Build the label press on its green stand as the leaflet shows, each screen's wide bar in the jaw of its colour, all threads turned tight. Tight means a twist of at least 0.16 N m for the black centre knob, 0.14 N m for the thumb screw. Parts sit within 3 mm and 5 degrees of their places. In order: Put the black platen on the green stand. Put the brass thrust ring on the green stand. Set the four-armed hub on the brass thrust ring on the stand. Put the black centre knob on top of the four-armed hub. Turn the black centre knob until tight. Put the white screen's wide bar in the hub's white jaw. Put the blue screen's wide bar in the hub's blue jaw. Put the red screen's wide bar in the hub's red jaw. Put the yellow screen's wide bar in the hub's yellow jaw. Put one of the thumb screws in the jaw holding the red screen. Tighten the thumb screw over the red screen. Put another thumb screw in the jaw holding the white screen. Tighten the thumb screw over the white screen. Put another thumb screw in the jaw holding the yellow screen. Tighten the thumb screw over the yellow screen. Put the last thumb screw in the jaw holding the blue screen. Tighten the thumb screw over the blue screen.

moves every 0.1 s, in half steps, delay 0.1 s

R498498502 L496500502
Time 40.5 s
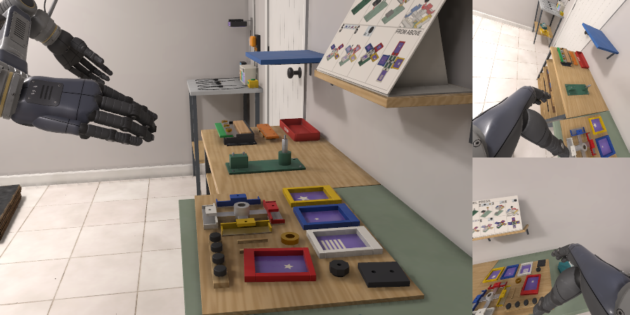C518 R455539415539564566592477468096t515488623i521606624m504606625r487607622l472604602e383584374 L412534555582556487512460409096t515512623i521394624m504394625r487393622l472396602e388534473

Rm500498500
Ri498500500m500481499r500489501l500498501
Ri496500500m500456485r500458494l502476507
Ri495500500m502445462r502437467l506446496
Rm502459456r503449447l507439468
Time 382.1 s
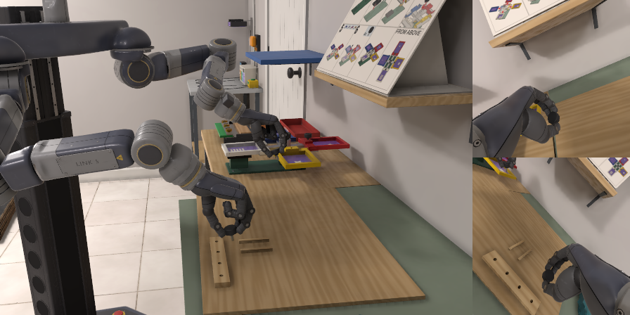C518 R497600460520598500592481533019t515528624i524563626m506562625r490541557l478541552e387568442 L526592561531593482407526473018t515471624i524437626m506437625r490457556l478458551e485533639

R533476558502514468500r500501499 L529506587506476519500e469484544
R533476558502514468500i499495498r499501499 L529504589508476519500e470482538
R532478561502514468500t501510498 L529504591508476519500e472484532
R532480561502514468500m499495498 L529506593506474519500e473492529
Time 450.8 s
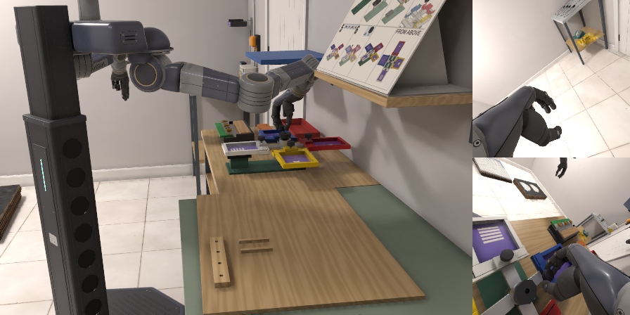C518 R538596641500600500441500581018t515529624i525562626m506561626r490543556l478542551e511553561 L372590767500600499523500403034t515478624i524429625m506429625r490459566l479461560e315564702

R498510500t502512497i498492498m500494498
R500510500
R500512498
R498512498
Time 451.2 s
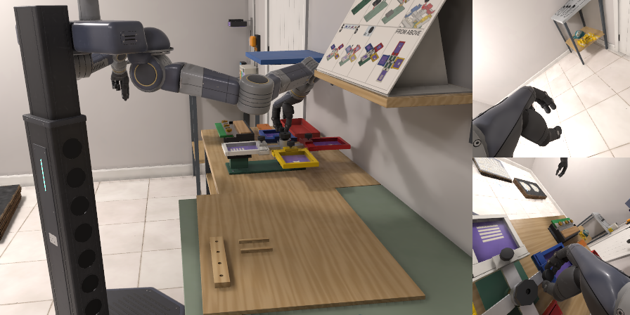C518 R538599642500600500441500581018t515529624i524562626m505561626r490543556l478542551e511555561 L372590767500600499523500403034t515478624i524429625m506429625r490459566l479461560e315564702

R498510498
R500506498
hold
hold
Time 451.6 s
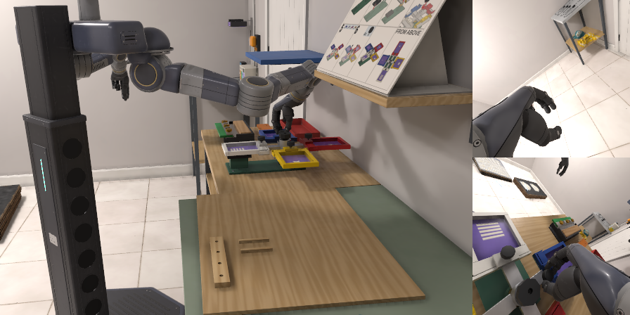C518 R538601642500600500441500581018t516529624i524562626m505561626r490543556l478542551e511556562 L372590767500600500523500403034t515478624i524429625m506429625r490459566l479461560e315564702

R498498498
hold
R498498498500512500500
R500500498500550500500e486504453
R500500498500584498500
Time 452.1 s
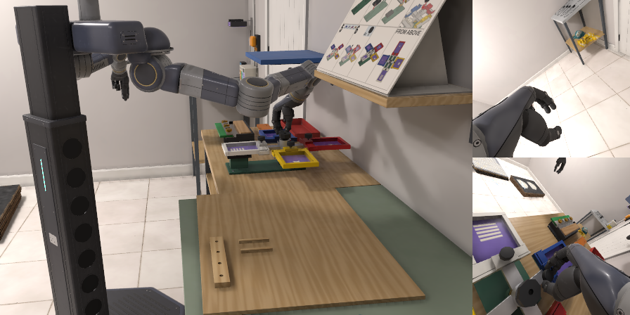C518 R538601642500600500455500589018t516529624i524562626m505561626r490543556l478542551e509556557 L372590768500600499523499403034t515478624i524429625m506429625r490459566l479461560e315564702

R498496496500594498500
R496496498502592500500e479482442
R498498500502588500500
R498500500502582500500e493478479
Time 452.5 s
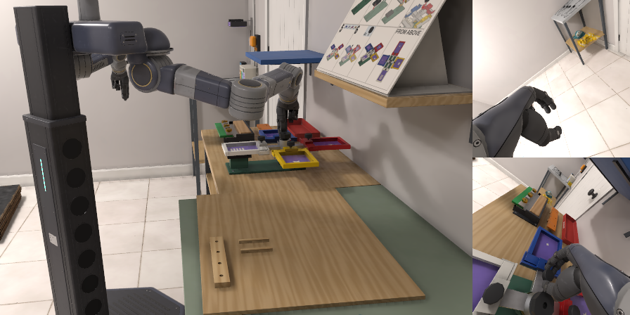C518 R538601641501600499522501598018t516529624i524562626m505561626r490543556l478542551e505553544 L372590767500600500523500403034t515478624i524429625m506429625r490459566l479461560e315564702

R496500500502582502500e496512497
R498498498500584502500
R500498498500586500500
R500498500500592500500
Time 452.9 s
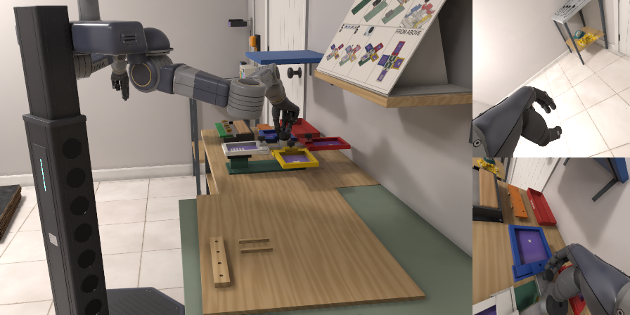C518 R537601641500600499574501567018t516529624i524562626m505561626r490543556l478542551e505553546 L372590767500600500523500403034t515478624i524429625m506429625r490459566l479461560e315564702

R500500500500600500500
R500498500500602500500
R500500500500594498500t500509498i499494498m500496498e525506590
R500500498498558498500t500503500i500498500m500499500
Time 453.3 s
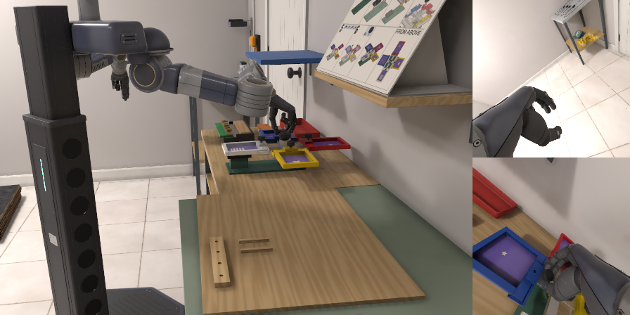C518 R538601642500600501600500502018t515529624i524562626m505561626r490543556l478542551e511556562 L372590767500600499523500403034t515478624i524429625m506429625r490459566l479461560e315564702

R500498496498520500500t500499500i500501500m500501500
R500498496500492502500t500498500i500503500m500503500
R500500496500468500500t500497500i500504500m500504500
R500500496498438500500t500496500i500505500m500505500e487492443
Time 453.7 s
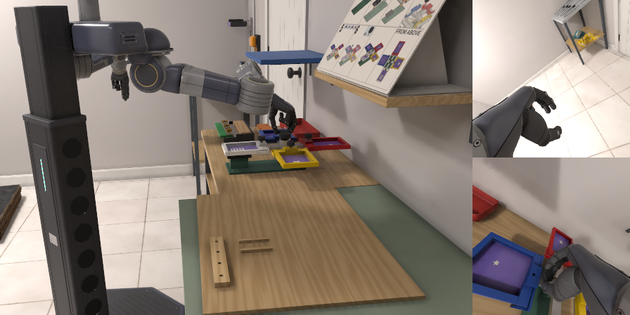C518 R538601642500600500600500504023t515526624i525565626m505564626r490543556l478542551e511556561 L372590767500600499523500403034t515478624i524429625m506429625r490459566l479461560e315565702

R500500496498416500500i499505500m500506500r500500503l500499501
R500498498500406500500t500499500r500498506l501498505
R498500498502404502500m501502499r500496505l501499504e474496437
R500498498502410502500r500498505l501498504e482480454
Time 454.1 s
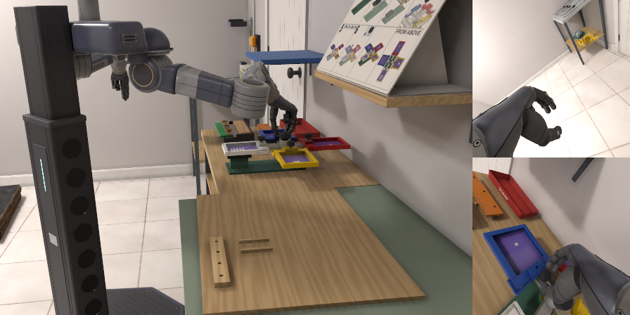C518 R537601642499600499576501564031t515524624i524570626m506569626r490541561l478540555e506554547 L372590767500600500523500403034t515478624i524429625m506429625r490459566l479461560e315564702

R500498498502416500500r500501503l501498503
R500498498502420500500r500501503
R500500498502420500500i500499499r500500502l500500502
R502498498502418500500
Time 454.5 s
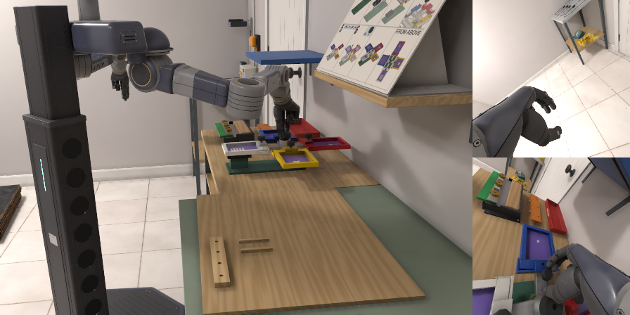C518 R538601641500600499526501597030t515524624i524570626m506569625r490541565l479538558e504555544 L372590767500600499523500403034t515478624i524429625m506429625r490459566l479461560e315564702

R500500498500410500500r500499501
R502500498500404500500t499505500i500496500m500495500l500501501e526504563
R502502498500404500500r500500501
R502500496500418500500t498504500i500496500m500495500
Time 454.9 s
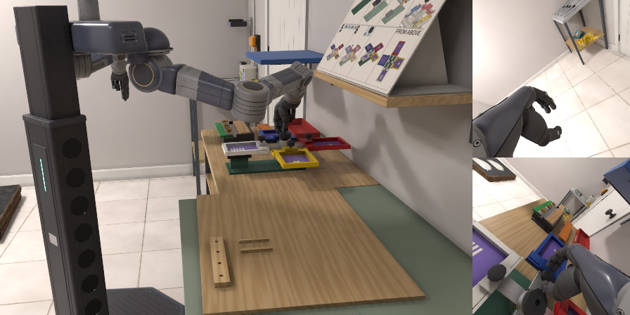C518 R538601642500600500459500591022t516529624i524566625m506565625r490540566l478539559e509557556 L372590767500600499523500403034t515478624i524429625m506429625r490459566l479461560e315564702

R498498498500454500500t499504500i500496500m500495500
Rt500499500i500501500m500495500
Ri500501500m500498500
Rt501506498i500498499m500499499r500500499
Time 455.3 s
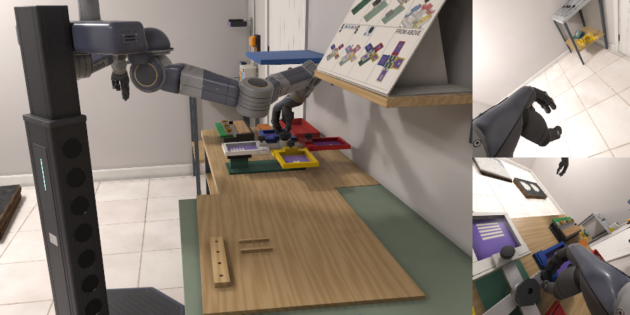C518 R538601642500600500441500581020t515528625i524566625m507561626r490540566l478539559e511556562 L372590767500600500523500403034t515478624i524429625m506429625r490459566l479461560e315564702

Rt501510497i500496499r500500497l501500498
Rt500507499m500498499
Rt500502500i500499500m500499500r500500499
Rt500496501i500502500r500500502l500500501
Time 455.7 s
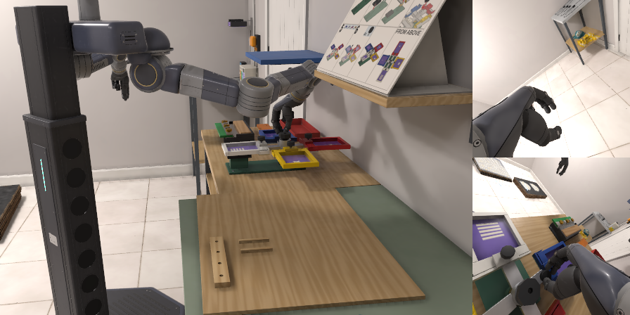C518 R538601642500600500441500581012t515534623i524563625m507561625r490540564l479539557e511556562 L372590767500600500523500403034t515478624i524429625m506429625r490459566l479461560e315564702

Rt500494501i500504501m500503501
Rt500494500i500505500m500504500
Rt500494500i500505500m500505500
Rt500494500i500505500m500508500l500500501
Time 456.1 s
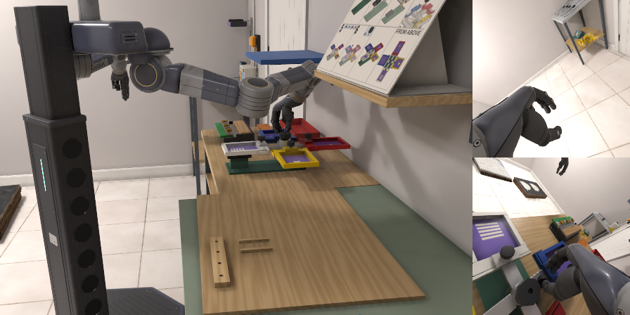C518 R538601642500600500441500581024t515527624i524568625m507564625r490540566l479539559e511556562 L372590767500600499523500403034t515478624i524429625m506429625r490459566l479461560e315564702

hold
hold
hold
hold
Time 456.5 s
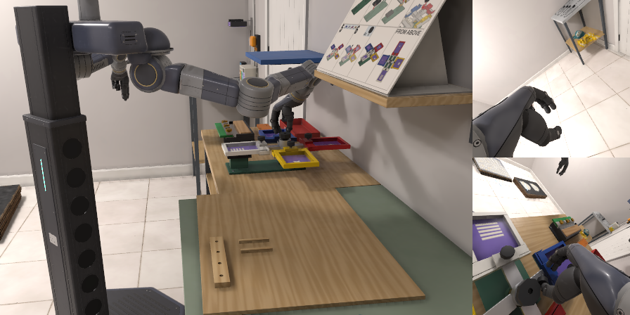C518 R538601642500600500441500581033t515523624i524571625m507571625r490540566l478539559e511556562 L372590767500600499523500403034t515478624i524429625m506429625r490459566l479461560e315564702

hold
hold
R498494498
R498488498
R498480500
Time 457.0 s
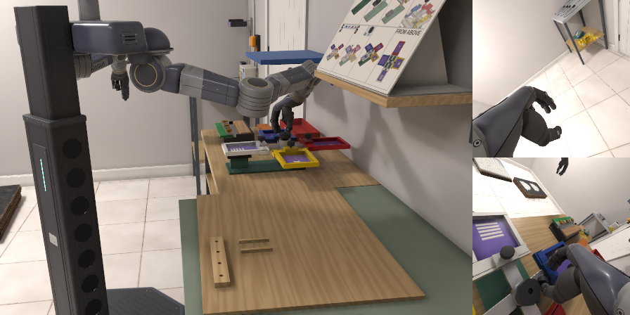C518 R538600642500600500442500581033t515523624i524571625m507571625r490540566l478539560e511556562 L372590767500600499523500403034t515478624i524429625m506429625r490459566l479461560e315564702

R499474506500498500500
R495472513500496500500e508480517
R492478521500496500500e506480517
R491486525500496500500
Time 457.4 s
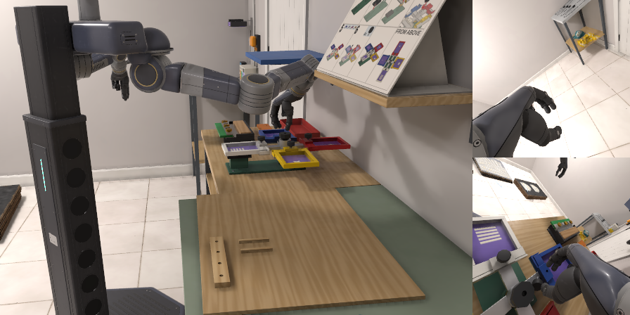C518 R537595644500600500440500580033t515523624i524571625m507571625r490540566l479539560e512552564 L372590767500600500523500403034t515478624i524429625m506429625r490459566l479461560e315564702

R493492523500496500500
R496496515
R497500506
R498500500
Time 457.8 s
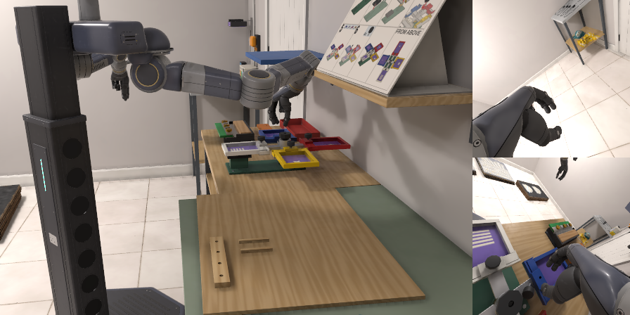C518 R536594648500600499438501579033t515523624i524571625m507571625r490540566l479539560e512552567 L372590767500600499523500403034t515478624i524429625m506429625r490459566l479461560e315564702

hold
hold
R498506498
R498514498502500500500
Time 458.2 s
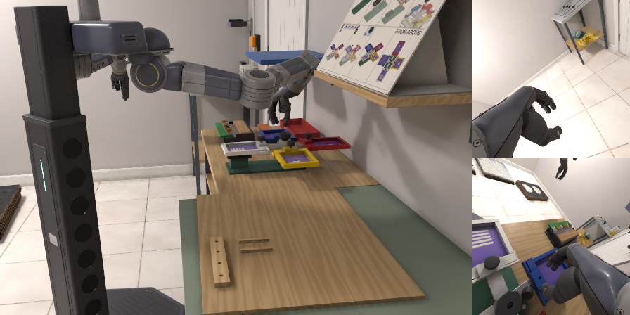C518 R536595648500600500438500579033t515523624i524571625m507571625r490540566l479539560e512552567 L372590767500600500523500403034t515478624i524429625m506429625r490459566l479461560e315564702

R498524498
R500528498t500504500i500497500m500496500
R500524498t500505500i500496500m500495500
R498514498i500496500m500495500
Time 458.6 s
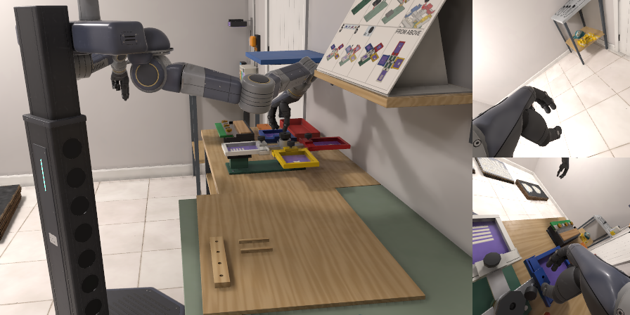C518 R536600648500600500438500579027t515526624i524569625m507568625r490540566l479539560e512555567 L372590767500600499523500403034t515478624i524429625m506429625r490459566l479461560e315564702

R498506498t500504500i500496500m500495500
Rt500503500i500496500m500495500
Rt500503500i500496500m500495500
Rt500503500i500496500m500495500
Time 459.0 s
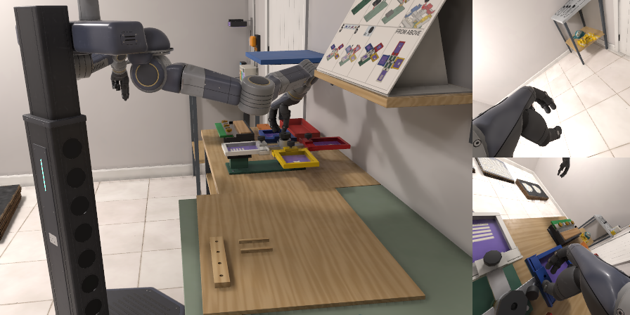C518 R536601648500600500438500579018t515530624i524564625m507562625r490540566l479539560e512556567 L372590767500600499523500403034t515478624i524429625m506429625r490459566l479461560e315564702

Rt500504500i500496500m500495500
Rt500504500i500496500m500494500
Rt500504500i500496500m500494500
Rt500504500i500495500m500494500
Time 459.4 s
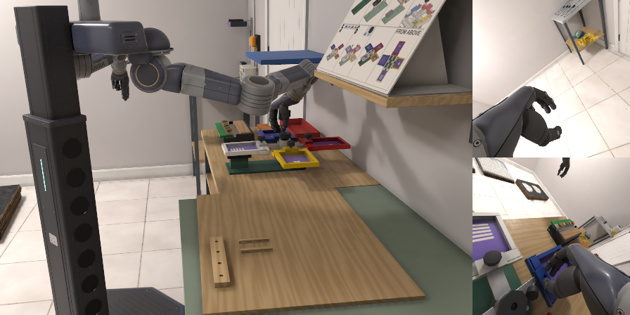C518 R536601648500600500438500579008t515534624i524559625m507555626r490540566l479539560e512556567 L372590767500600499523500403034t515478624i524429625m506429625r490459566l479461560e315564702

Rt500504500i500495500
R498498500t500504500i500495500
Rt500504500i500495500m500499500
R498500498t500504500i500496500
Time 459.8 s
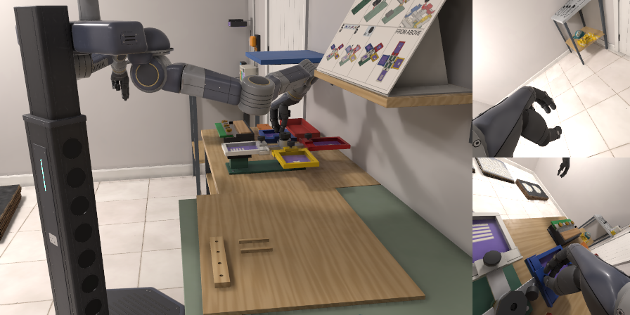C518 R536601649500600500438500579000t515539624i524553626m507551626r490540566l479539560e512556567 L372590767500600499523500403034t515478624i524429625m506429625r490459566l479461560e315564702

Ri500498500
Rt500504498i499498499m499497498
Rt500502499i499500500m500499499
Rt500493500i501508500m500508500
Rt500485501i501516501m500518501
